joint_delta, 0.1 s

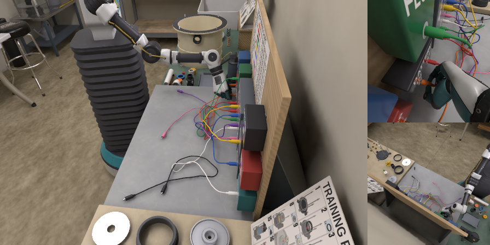R joints 38 11 50 -21 -68 117, 618 -423 829, 53 10 -85, -24 -94 -26, 1, tips 16 34 106, 18 57 108, 6 45 63, -10 43 56, -22 42 50. Torso joints 379. Base. Camera 307 -1494 1583, 4 77 -64, 99 -10 -5

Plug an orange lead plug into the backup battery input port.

R529499453494523504499t504517489i505480485m500500500r500500500l500500500 B500500500
